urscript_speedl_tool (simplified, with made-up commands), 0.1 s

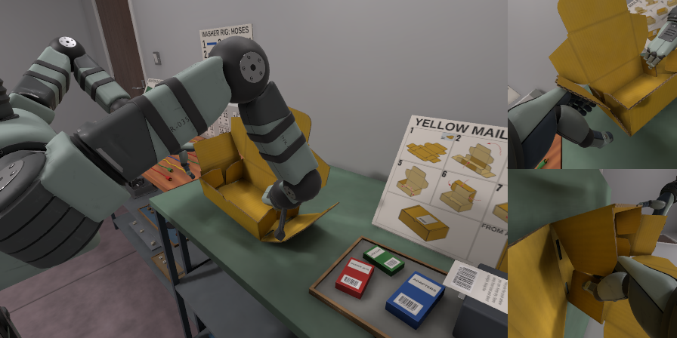R 54 422 655, 44 75 50, -72 -4 69, 0, tips 16 40 103, 13 48 105, 6 38 52, -8 36 47. L -179 345 775, 38 92 -9, -80 27 -53, 51, tips 12 -7 104, 17 -71 106, 3 -71 105, -10 -72 102. Base. Camera 1317, -3 41 91, 100 6 0

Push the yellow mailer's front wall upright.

right: speedl(in_tool([0.000, 0.000, 0.000, 0.00, 0.00, 0.00]), a=5)
right: rq_move(255)
right: set_thumb([0.000, 0.000, 0.000])
right: set_index([0.000, 0.000, 0.000])
right: set_middle([0.000, 0.000, 0.000])
right: set_ring([0.000, 0.000, 0.000])
left: speedl(in_tool([0.061, 0.024, 0.042, 0.14, -0.58, 0.04]), a=5)
left: rq_move(94)
left: set_thumb([0.000, 0.000, 0.000])
left: set_index([0.000, 0.000, 0.000])
left: set_middle([0.000, 0.000, 0.000])
left: set_ring([0.000, 0.000, 0.000])
set_base([0.000, 0.000, 0.00])
